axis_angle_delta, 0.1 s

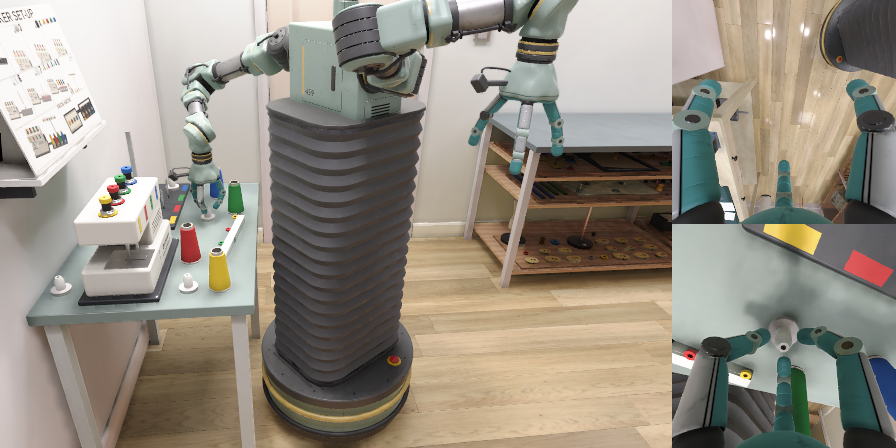R 301 -309 44, 0 0 -100, -71 -71 0, 36, tips 0 -26 146, 23 13 146, -23 13 147. L 163 586 443, 0 0 -100, 0 -100 0, 142, tips 0 82 147, 71 -41 147, -71 -41 147. Base. Camera 930 957 698, -61 -65 -46, -74 67 3

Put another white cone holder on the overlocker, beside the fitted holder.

right position: 0.0 0.0 -1.3; rotation: -0.26 -0.84 0.48 0.1; gripper: 3.6; thumb: 0.0 0.1 0.0; index: 0.0 0.0 0.0; middle: 0.0 0.0 0.0
left position: 0.0 0.0 0.0
base: 0.0 0.0 0.0
